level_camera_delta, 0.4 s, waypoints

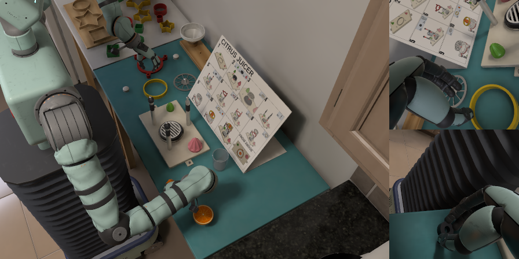R -75 1186 574, 1 100 0, -93 1 36, 15, tips 12 25 104, 17 53 105, 3 52 104. L -188 1068 1084, 0 100 0, -98 0 20, 28, tips 13 -19 104, 18 -59 105, 3 -59 105. Base. Camera 1999, -1 81 59, 100 1 0

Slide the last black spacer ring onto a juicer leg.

R500472502501499501485t501512496i500490497m500497499 L500500500500500500501t500500500i501500500m500500500 B500500500
